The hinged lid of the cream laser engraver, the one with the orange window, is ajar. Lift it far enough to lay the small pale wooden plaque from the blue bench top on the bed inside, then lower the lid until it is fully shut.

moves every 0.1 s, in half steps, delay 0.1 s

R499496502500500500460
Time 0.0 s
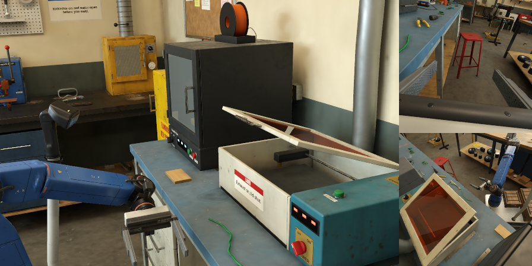C516 R469656491531528409406499467128

R505488507503498497460
R511478515507492492460
R520462525512486486500
R530448536517482480460
R536440541521480479460
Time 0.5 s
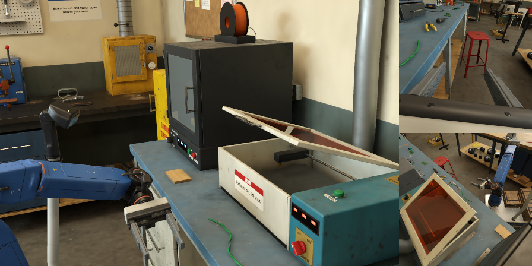C516 R472650494539532414408508461075

R539438544521478479473
R539436544524478478500
R537436545525478480500
R536432544527478484500
R535430546529478485500
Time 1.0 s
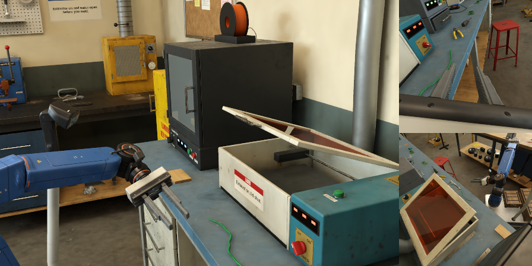C516 R482634505560540431420534450044

R535430546529480485500
R533428547529480488500
R535428548530480489500
R534426550533480492500
R535426551534480495500
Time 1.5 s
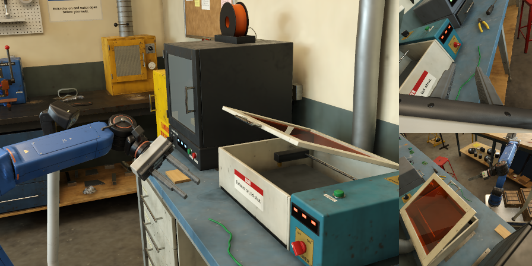C516 R492616517575549455434556450044

R535424551532480496500
R534424553533482499500
R534420553533482502500
R532418554533482502500
R532418554533482505500
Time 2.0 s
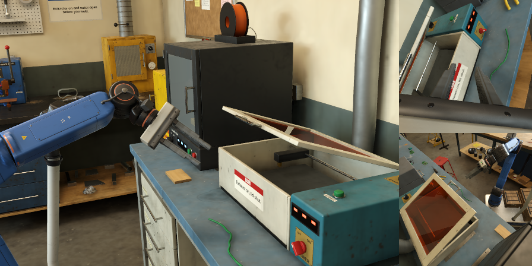C516 R501598529580557481441569458044

R532416554532484509500
R535416557532484512500
R534416558531484513500
R534418556528486516500
R534438550522488514500
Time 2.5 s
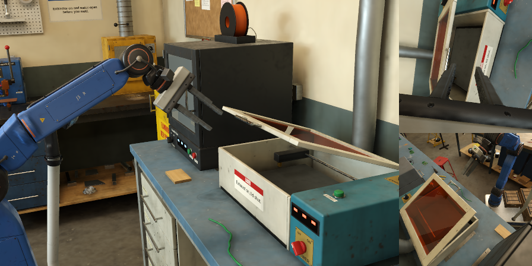C516 R511575544574566514439574472044

R534464540515492510500
R522484524509494505500
R511494512
R497496503502500501500
hold
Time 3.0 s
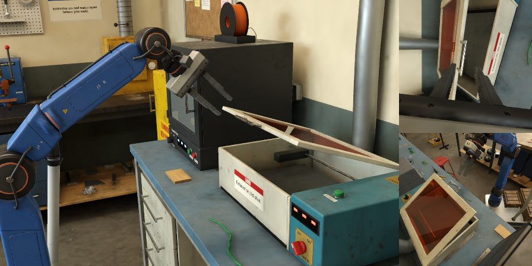C516 R517568551568569525435572476044

hold
hold
hold
R499496502
R497494503
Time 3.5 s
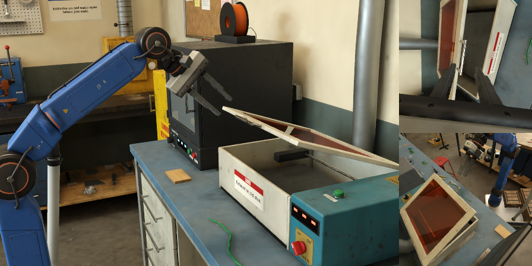C516 R517568551567570525435572476044

hold
hold
R499498502500500500490
R509506505
R525518508
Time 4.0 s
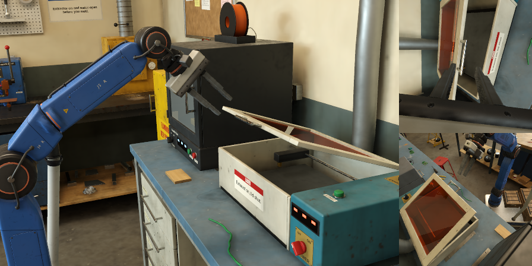C516 R517568551567570525435572476044

R542532512
R551540515
R551542517
R544538517
R534530513
